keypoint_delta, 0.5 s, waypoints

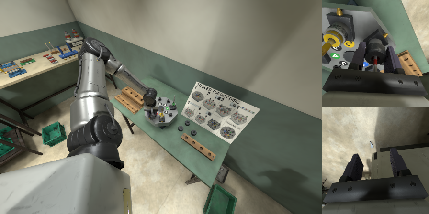R 261 369 -432, 0 100 0, 80 0 -61, 61. L -64 632 451, 0 100 0, -100 0 2, 41. Base. Head 75 52. Camera 770, 0 78 62, 100 0 0

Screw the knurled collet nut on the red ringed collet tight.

R500500500 L500500499488500502512500498
